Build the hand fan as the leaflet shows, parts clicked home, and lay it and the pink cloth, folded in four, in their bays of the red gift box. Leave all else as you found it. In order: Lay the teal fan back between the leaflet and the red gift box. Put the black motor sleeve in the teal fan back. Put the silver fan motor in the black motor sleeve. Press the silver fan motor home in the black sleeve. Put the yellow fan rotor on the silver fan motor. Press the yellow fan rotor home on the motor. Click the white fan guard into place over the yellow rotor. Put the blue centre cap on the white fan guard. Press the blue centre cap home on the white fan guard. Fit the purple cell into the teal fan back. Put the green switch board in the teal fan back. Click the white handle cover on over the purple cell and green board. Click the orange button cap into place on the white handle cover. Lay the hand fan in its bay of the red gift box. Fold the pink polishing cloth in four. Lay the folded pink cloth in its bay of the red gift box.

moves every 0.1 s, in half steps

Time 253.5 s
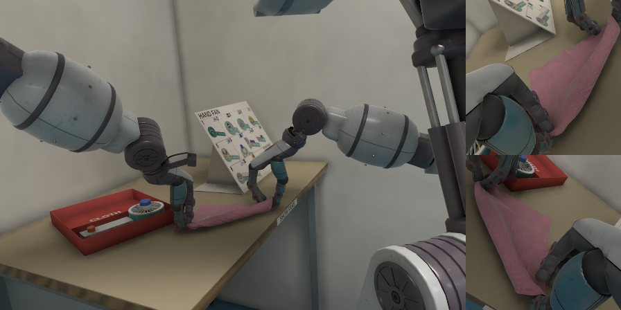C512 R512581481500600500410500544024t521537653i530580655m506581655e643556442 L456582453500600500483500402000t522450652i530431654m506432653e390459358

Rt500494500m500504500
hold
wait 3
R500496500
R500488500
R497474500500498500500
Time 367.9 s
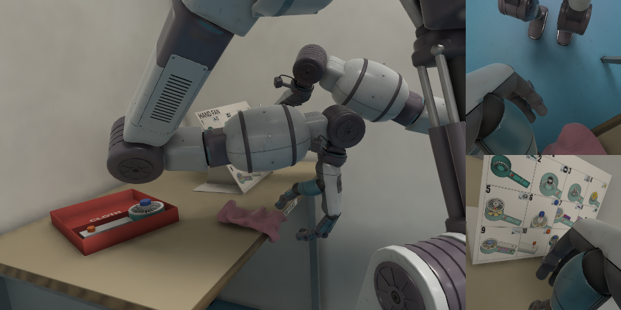C512 R529548512500600501462500593032t522532653i530584655m506584654e644541468 L523585449428558538449418527066t521485653i530399655m506399654e440530433

L487514503
L477524506
L468528508t500498500i500502500m500502500
L463524511t500497500m500501500
L463514514t501491500i500505500m500503500
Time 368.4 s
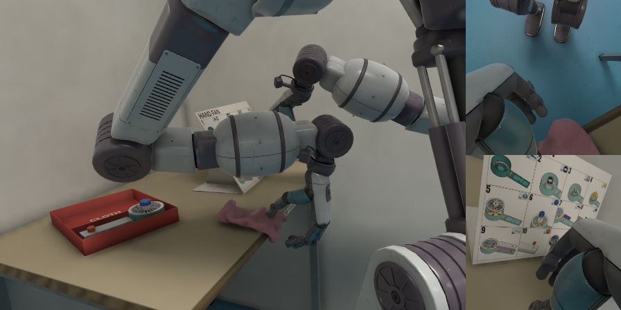C512 R529548512500600501462500593032t522532653i530584655m506584654e644541468 L516590451428558538449418527060t521482653i530401655m506401655e435528430

L464506518t500499500i500501500m500501500
L465500517t500501500i500501500m500501500
L476494514t499500500i500501500
L485488510t500493499i500505499m500502499
L497482502t500499500i500501500m500501500e496488511
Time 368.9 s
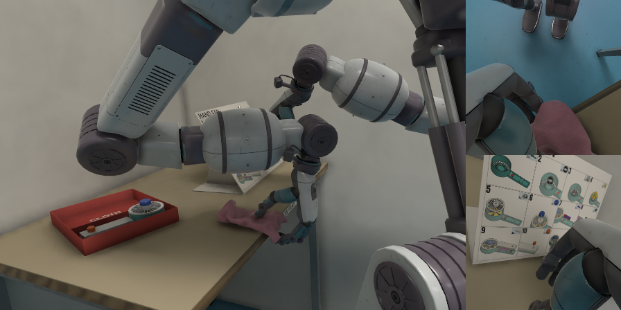C512 R529548512500600501462500593032t522532653i530584655m506584654e644541468 L510590454428558538449419527054t521478653i530405654m506403654e429523427

L503480498t501495500i500504500m500503500e501492512
L508480497t500501500i500500501m500501500
L508482497t500497500i500504500m500504500
L506482498t500497500i500505500m500505500
L505484496i500506500m500506500
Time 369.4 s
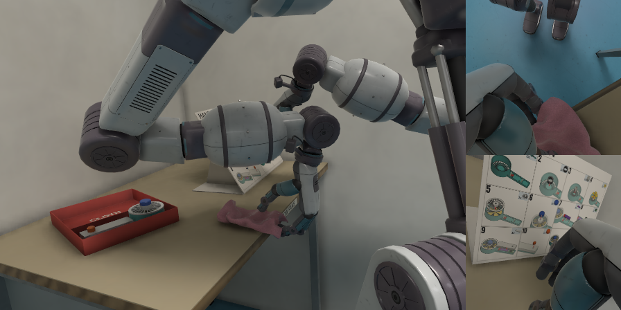C512 R529548512500600501462500593032t522532653i530584655m506584654e644541468 L511584454428558538449419527044t522474653i530411655m506409654e429522430

L502488499t500497500i500505500m500505500
L500492500t500497500i500504500m500505500
Lt500497500i500503500m500504500
Lt500496500m500503500
Li500503500m500501500
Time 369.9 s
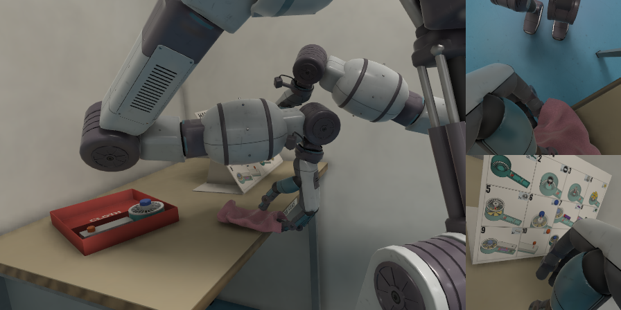C512 R529548512500600501462500593032t522532653i530584655m506584654e644541468 L512583454428558538449419527034t522470653i530416655m506415654e429522430

Lt499500500i500501500
Lt500499500i500502500m500501500
Lt500499500i500499500
Lt500497500i500504500m500503500
L502502499t500495500m500504500
L502504499i500506500m500504500
L503504498t500496500i500504500m500504500
L503504498t500496500i500506500m500504500
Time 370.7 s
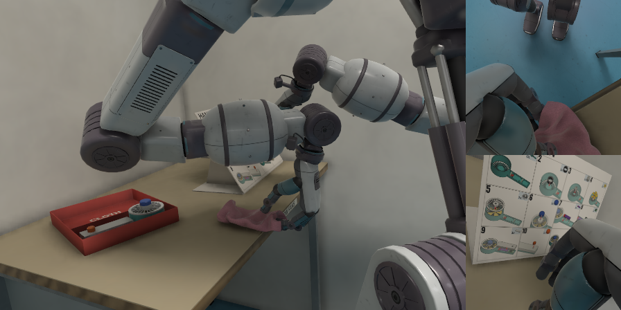C512 R529548512500600501462500593032t522532653i530584655m506584654e644541468 L512583453428558538449418527021t522464653i530423655m506421654e430522430

L504504499t500496500m500504500
L503506500t499496500i500506500m500505500
L503504498t499496500i500506500m500505500
L503504498t500496500i500506500m500505500
L503504498t500495500i500507499m500505500
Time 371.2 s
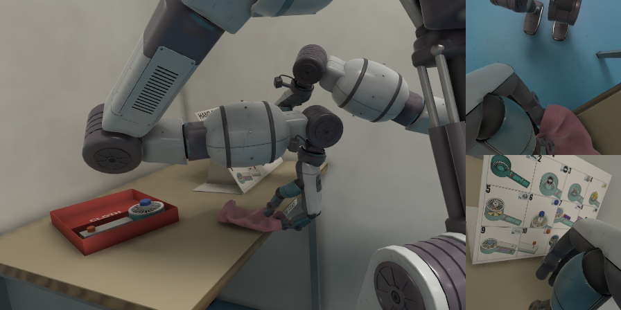C512 R529548512500600501462500593032t522532653i530584655m506584654e644541468 L513585453428558538449418527007t521458653i530432655m506428654e431523430

Lt500495500i500507499m500505500
L502502499t500495500i500506499m500505500
Lt500494500m500505500
L500502500t500493499m500506499
Lt500497499i500502499m500502499
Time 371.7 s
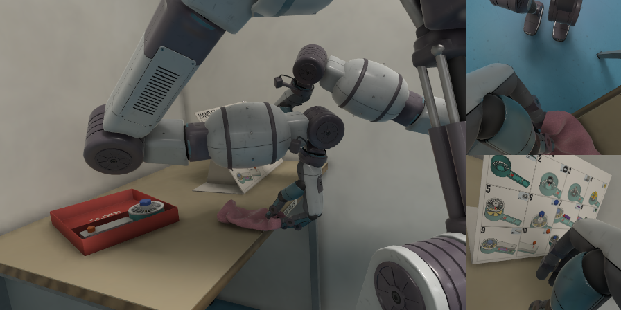C512 R529548512500600501462499593032t522532653i530584655m506584654e644541468 L513585453428558538449419527000t521454654i530435655m505433656e431524430

Lt501491497i500507498m500504498
Lt501486495i499511496m501505497
Lt502482494i499513495m501507497
hold
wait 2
L498496501
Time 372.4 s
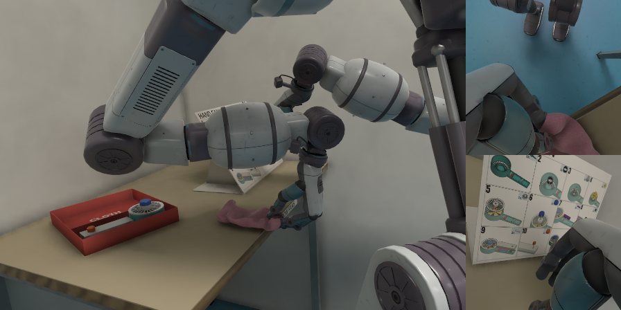C512 R529548512500600501462499593032t522532653i530584655m506584654e644541468 L513585453428558538449419527000t520452653i530435655m506434655e431524430

L498492501499500498500
L498486501498500497500
L498480501497500492500
L494472502493500488500
L491468505492500483500
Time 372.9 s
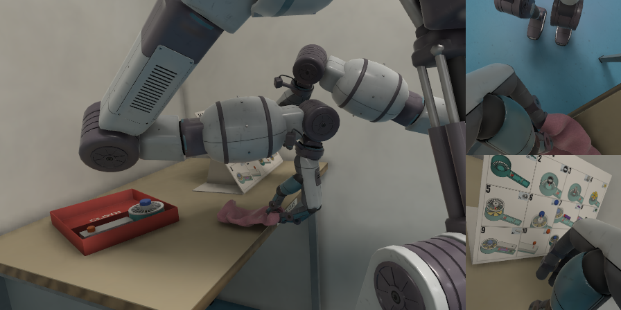C512 R529548512500600501462500593032t522532653i530584655m506584654e644541468 L513581453431563537445422529000t520452653i530435655m506436654e428521429

L488466507491500482500
L486468508491500482500
L489474506492500486500
L492484503494500489500
hold
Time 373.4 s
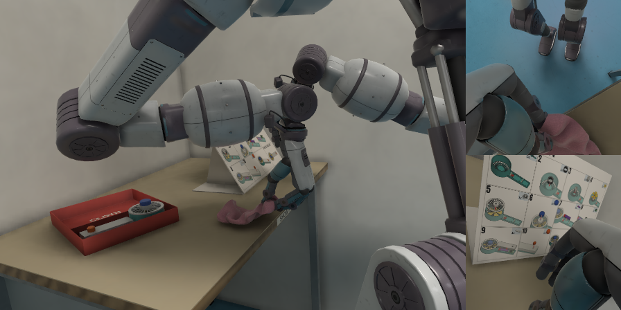C512 R529548512500600501462500593032t522532653i530584655m506584654e644541468 L511575454440574532435433535000t520452653i530435655m506436654e420514425

L498496501
hold
hold
hold
R507500515
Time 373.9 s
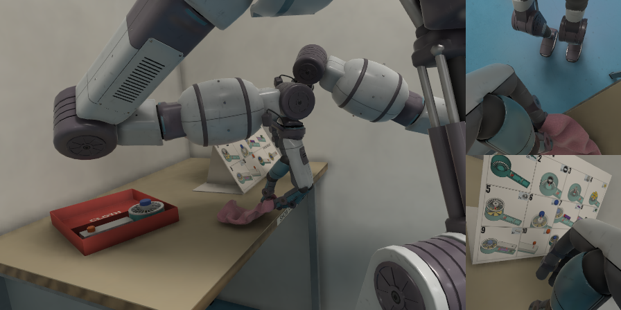C512 R529548512500600501462500593032t522532653i530584655m506584654e644541468 L511574454441574532434433535000t520452653i530435655m506436654e419514425

R519500534
R533500558 L500500500499500498500
R540500573 L498498501498500497500
R536498568 L491494505494500489500
R525498549 L483488511490500480500
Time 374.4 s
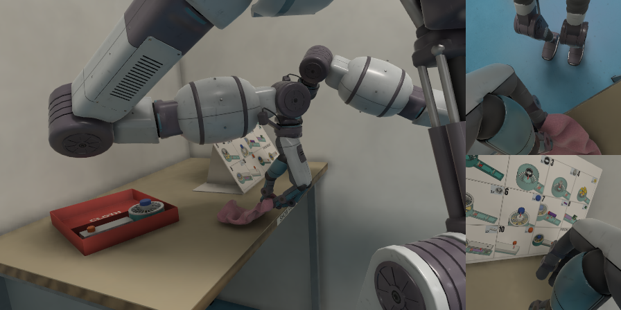C512 R537548525500600500462500593032t522532653i530584655m506584654e650537471 L510574454443577530432436536000t520452653i530435655m506436654e418512423

R513500523 L473482514482500468500
L464476518478500459500
L460476524476502453500
L458478528473502450500
R500500500 L456482532471502447500
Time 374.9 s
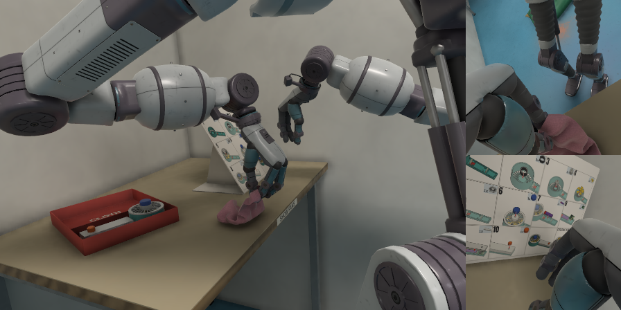C512 R538548528500600500462500593032t522532653i530584655m506584654e651536471 L503570458473595514416470546000t520452653i530435655m506436654e404498409

L455486533470502445500
L455496533471502447500
L456504532473502450500
L458510531474502454500
L464514528478502459500
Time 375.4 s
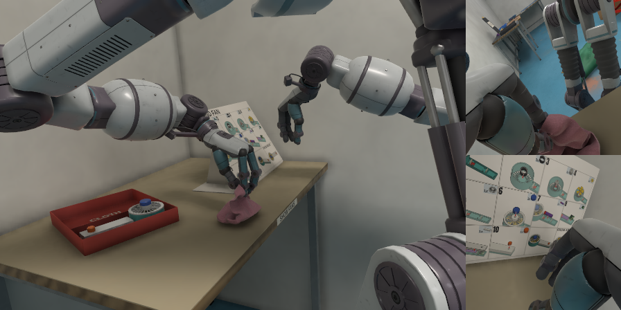C512 R538548528500600501462500593032t522532653i530584655m506584654e651536471 L494569466521597488416524548000t520452653i530435655m506436654e400495401

L474516523484502470500
L483514514490500480500
R500500500 L492506506
hold
hold
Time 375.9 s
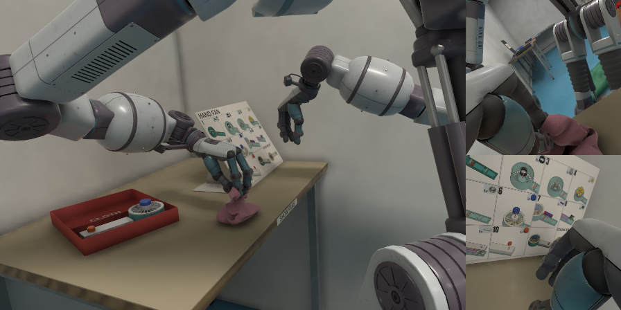C512 R538548528500600501462500593032t522532653i530584655m506584654e651536471 L491571468533593482420538546000t520452653i530435655m506436654e402499402

hold
hold
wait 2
L495504504498502497500
L491510505495502494500e506504511
L482518509493502488500e508510514
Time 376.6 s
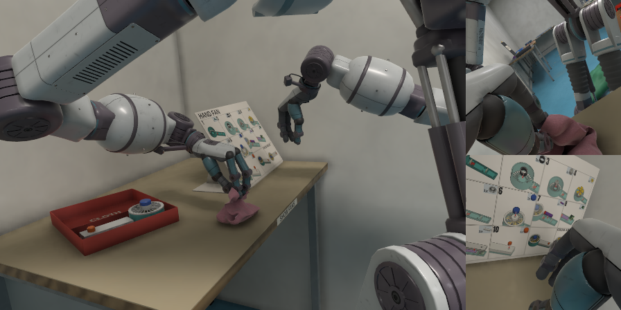C512 R538548528500600501462500593032t522532653i530584655m506584654e651536471 L490572468534592480421540546000t520452653i530435655m506436654e403500403

L476522511490502485500
L474530513490504485500
L477528513492504486500
L480526510494502489500
L485526507495502494500
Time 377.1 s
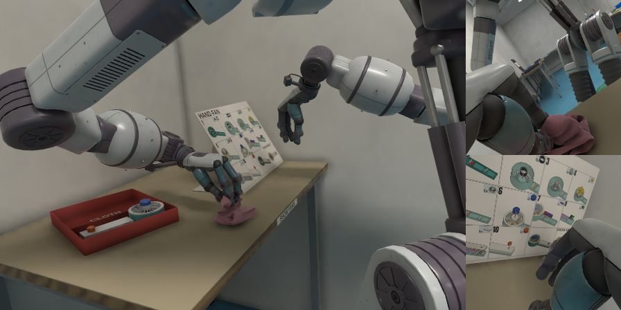C512 R538548528500600501462500593032t522532653i530584655m506584654e651536471 L485578471545585473428553545000t520452653i530435655m506436654e406505407

L491524505498502497500
L495520504499502498500
L498514501
L497510500
hold
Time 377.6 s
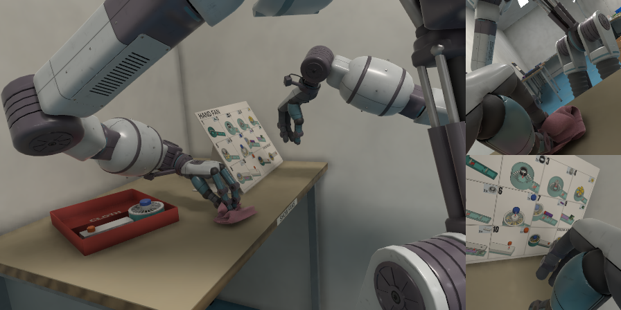C512 R538548528500600501462500593032t522532653i530584655m506584654e651536471 L483582471546584471429555545000t520452653i530435655m506436654e408508408

hold
hold
L500500500t503487496i499510496m500502498
Lt502498498i499499499m500494500
L503498500t502510500i500486500m500485500
L504496499t502515501i500483500m500483501
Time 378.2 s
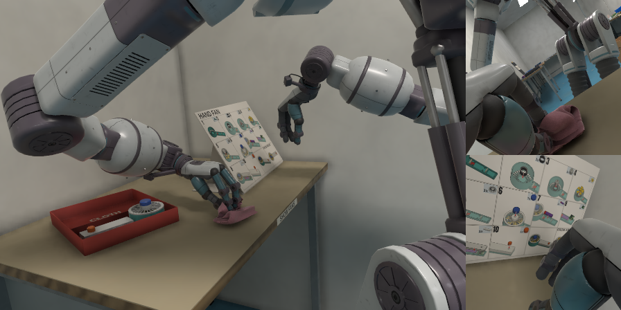C512 R538548528500600500462500593032t522532653i530584655m506584654e651536471 L483582471546584471429554545002t521453652i530432655m506429654e408508408

L506494498t501515501i500485500
L505496496t500511500i500493499
L503498498t500509500i500498499m500499500
L502498499t500507500
L498494501
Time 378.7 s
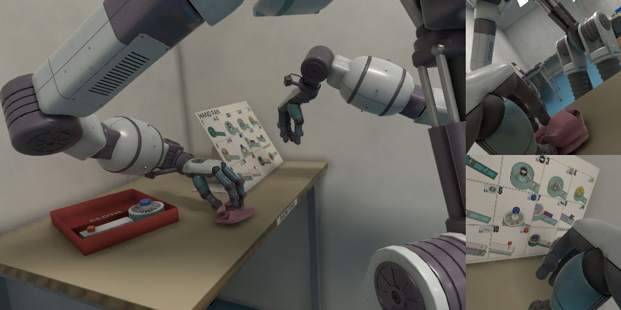C512 R538548528500600501462500593032t522532653i530584655m506584654e651536471 L485581471546584471429554545029t522467652i530417654m506418655e408507408

L494490502
L489484506t499503501
L486480508t500498501
L485474510504498505500t500496501e487478500
L488470507507498512500t500498500i500498501m500498500e482468494
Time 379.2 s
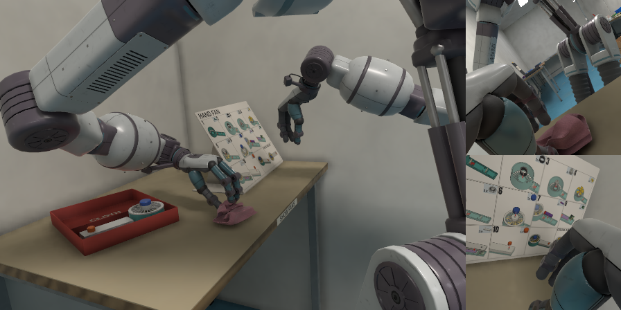C512 R538548528500600500462500593032t522532653i530584655m506584654e651536471 L482577472545585472428553545031t522469654i530417654m506418655e406505408

L495462504514496524500e471454482
L506458498521494537500i500499500
L520462490526492546500
L529466488527492547500
L527478489521494537500
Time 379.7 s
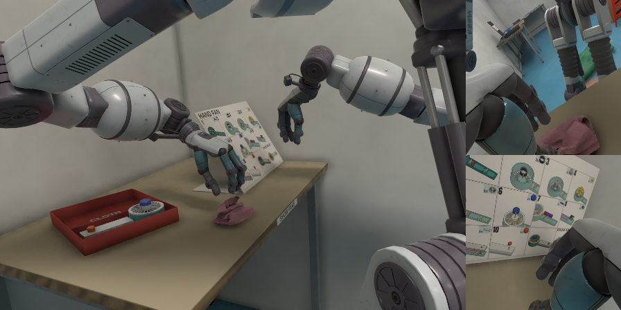C512 R538548528500600501462500593032t522532653i530584655m506584654e651536471 L482569472520597488415524548032t522469653i530416654m506416655e399493402

L519488492514496524500
L510494497509498511500
hold
L499500498500500500500
hold
